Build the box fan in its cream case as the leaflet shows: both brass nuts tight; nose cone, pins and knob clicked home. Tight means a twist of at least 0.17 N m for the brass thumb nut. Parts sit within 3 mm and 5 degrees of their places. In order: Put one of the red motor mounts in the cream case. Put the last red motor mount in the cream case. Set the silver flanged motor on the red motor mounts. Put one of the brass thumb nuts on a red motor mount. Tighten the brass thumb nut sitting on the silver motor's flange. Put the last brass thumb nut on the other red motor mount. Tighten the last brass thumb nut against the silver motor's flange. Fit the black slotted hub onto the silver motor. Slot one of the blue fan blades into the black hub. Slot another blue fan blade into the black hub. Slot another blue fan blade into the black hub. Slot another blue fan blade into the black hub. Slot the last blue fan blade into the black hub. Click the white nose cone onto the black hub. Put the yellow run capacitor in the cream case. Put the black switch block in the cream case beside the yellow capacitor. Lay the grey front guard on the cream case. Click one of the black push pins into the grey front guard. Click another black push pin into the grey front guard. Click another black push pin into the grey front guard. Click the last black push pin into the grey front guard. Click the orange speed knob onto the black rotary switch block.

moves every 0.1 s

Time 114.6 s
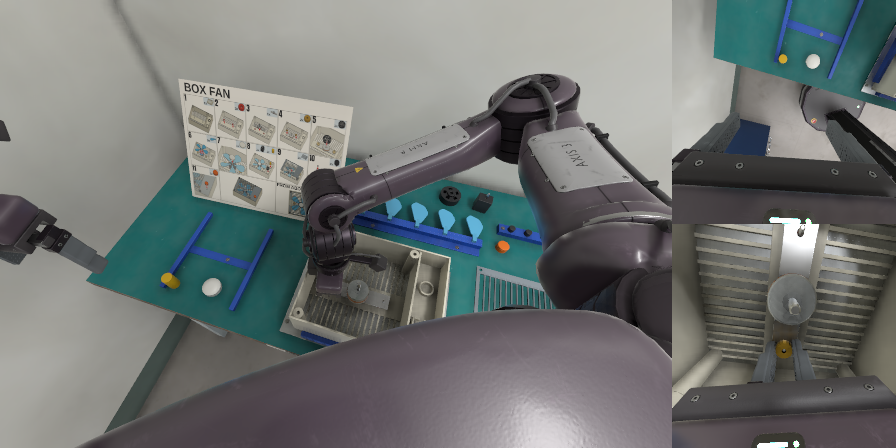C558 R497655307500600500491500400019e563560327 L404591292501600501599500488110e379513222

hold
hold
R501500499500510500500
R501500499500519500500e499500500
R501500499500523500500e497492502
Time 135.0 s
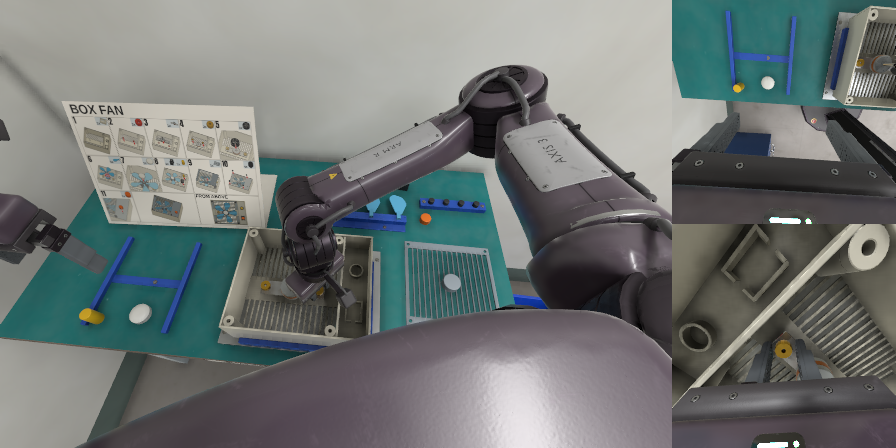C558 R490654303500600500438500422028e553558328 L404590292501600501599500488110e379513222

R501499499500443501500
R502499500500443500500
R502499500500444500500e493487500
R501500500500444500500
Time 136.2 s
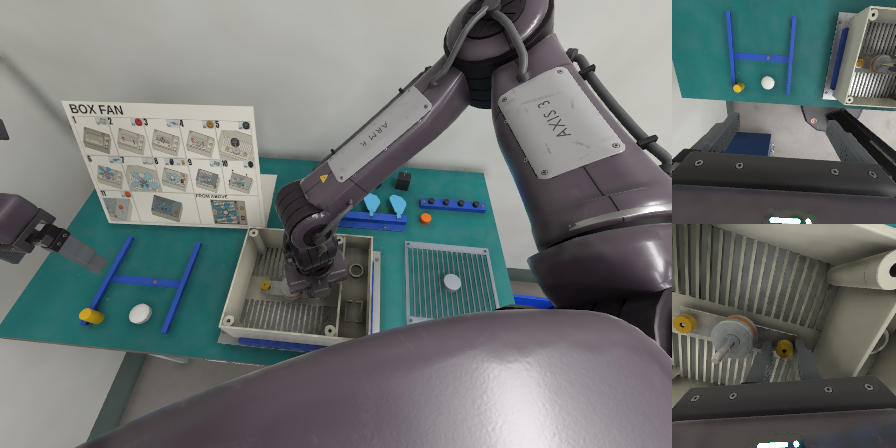C558 R490654303500600500593500536028e543539328 L404590292501600501599500488110e379513222

R501500499500443500500e496496499
R501500499500443500500e502501501
R502499500500444500500
R502499500500444501500e502500500
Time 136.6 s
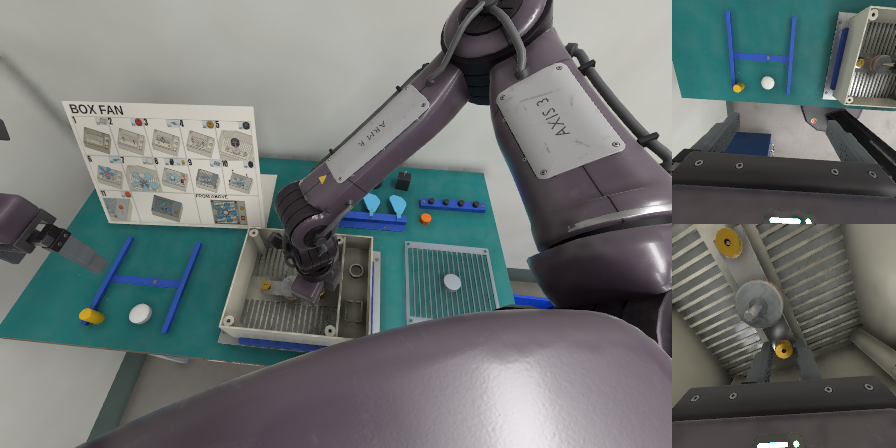C558 R490654303500600500532500595028e542537327 L404590292501600501599500488110e379513222

R501499499500443501500e501500500
R501500499500444500500e502503501
R501500499500444500500
R501500500500444500500e499500500
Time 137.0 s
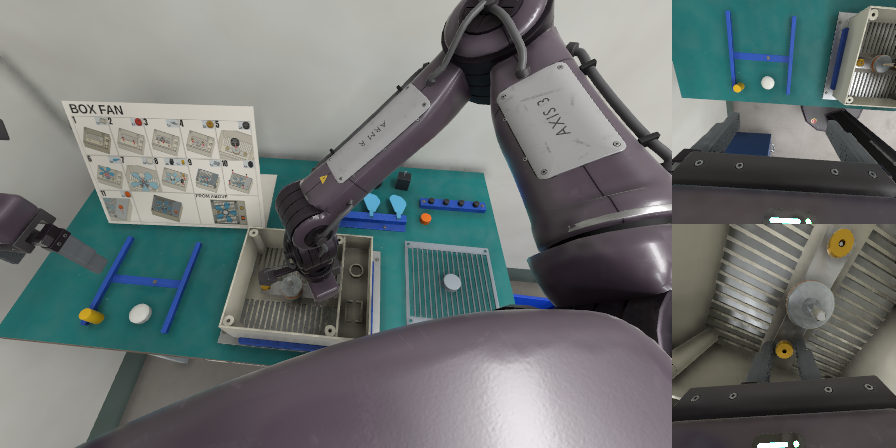C558 R490654303500600500448500586028e542537327 L404590292501600501599500488110e379513222

R501499500500443500500e502501501
R501499499500444500500e502502501
R501500499500444500500
R501500499500445500500
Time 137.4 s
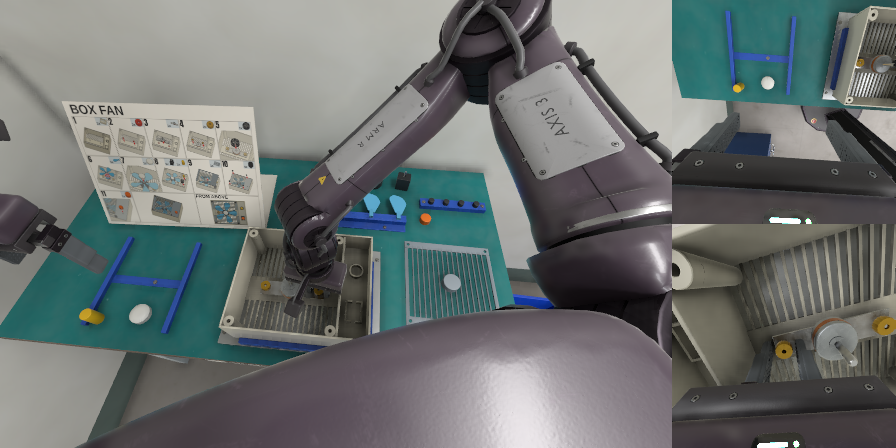C558 R490655303500600500401500516028e541537327 L404591292501600501599500488110e379513222

R501499500500451501472
R501499499500469500500
R502499500500487500500
R501500500500496500500
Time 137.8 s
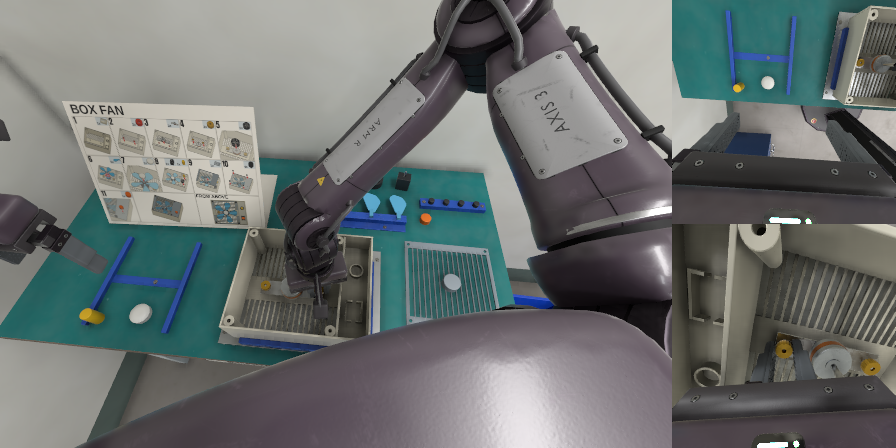C558 R490654303500600500403500476020e539533326 L404591292501600501599500488110e379513222

hold
hold
hold
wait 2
R501500500500524500500
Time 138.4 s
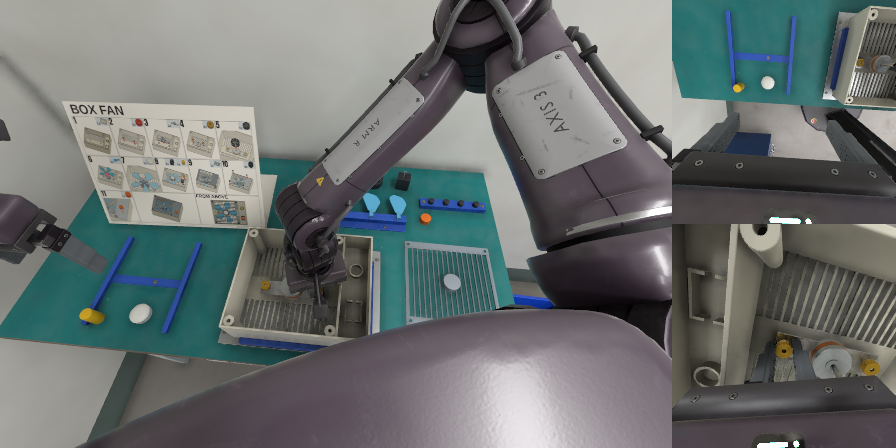C558 R490654303500600500402500481020e538533326 L404591292501600501599500488110e379513222

R501500500500547500500
R501500500500555500500
R501500500500555500500
R501500499500555500500
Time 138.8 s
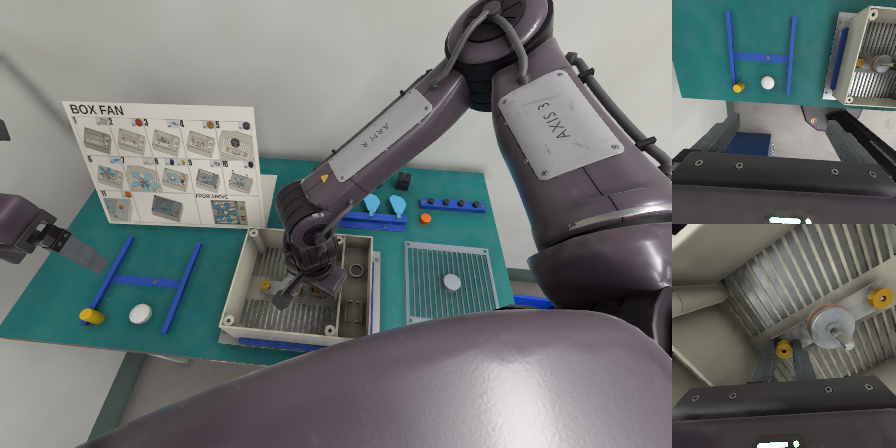C558 R490654303500600500420500560020e543540328 L404591292501600501599500488110e379513222

R501500499500556500500e508514502
R501500499500556500500
R501500499500555500500
R502500499500555500500
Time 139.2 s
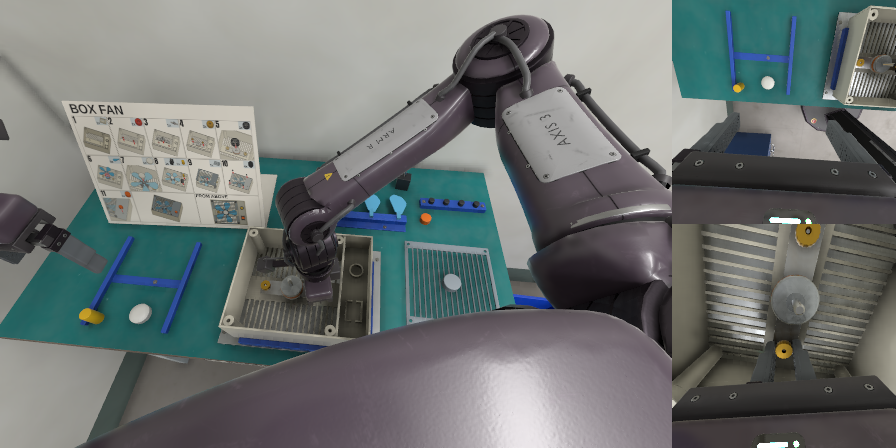C558 R490654303500600500494500600020e548546329 L404590292501600501599500488110e379513222

R502500499500555500500
R501500499500555500500e507512501
R501500499500556500500
R501500499500556500500
